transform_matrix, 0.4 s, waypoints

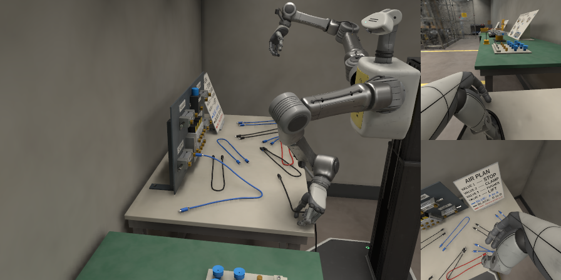R 464 -497 465, -13 74 -66, 60 -47 -64, 24, tips 15 30 134, 25 71 135, 6 70 135, -11 71 131. L 361 409 6, 54 13 -83, 22 -98 -1, 16, tips 16 -28 122, 18 -74 124, 7 -47 80, -11 -43 71. Base. Camera 471 1555 759, 16 -91 -37, -99 -17 0
right matrix: 0.788 0.603 -0.128 0.464 0.481 -0.473 0.738 -0.497 0.385 -0.643 -0.662 0.465; gripper: 0.024; thumb: 0.015 0.030 0.134; index: 0.025 0.071 0.135; middle: 0.006 0.070 0.135; ring: -0.011 0.071 0.131
left matrix: 0.812 0.219 0.542 0.361 0.178 -0.976 0.127 0.409 0.556 -0.007 -0.831 0.006; gripper: 0.016; thumb: 0.016 -0.028 0.122; index: 0.018 -0.074 0.124; middle: 0.007 -0.047 0.080; ring: -0.011 -0.043 0.071
base: 0.000 0.000 0.000

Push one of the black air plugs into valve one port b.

right matrix: 0.788 0.603 -0.128 0.464 0.481 -0.473 0.738 -0.498 0.385 -0.643 -0.662 0.465; middle: 0.006 0.071 0.135
left matrix: 0.812 0.218 0.542 0.361 0.178 -0.976 0.126 0.409 0.556 -0.006 -0.831 0.003; gripper: 0.007; thumb: 0.017 -0.036 0.120; index: 0.019 -0.065 0.121; middle: 0.007 -0.047 0.077; ring: -0.011 -0.043 0.069
